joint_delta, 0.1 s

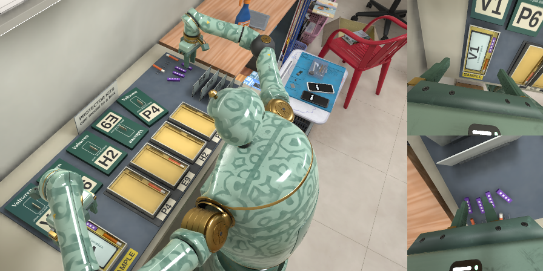R joints 128 60 -104 78 -121 118 -17, 591 -437 892, -2 0 -100, 8 100 0, 34. L joints 165 78 -120 114 164 -140 91, 432 402 978, -1 1 -100, 0 -100 -1, 110. Torso joints 144. Base. Camera 31 617 1898, 24 -58 -78, -86 -50 11

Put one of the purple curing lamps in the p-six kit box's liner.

R475483499424506472465500 B500500500
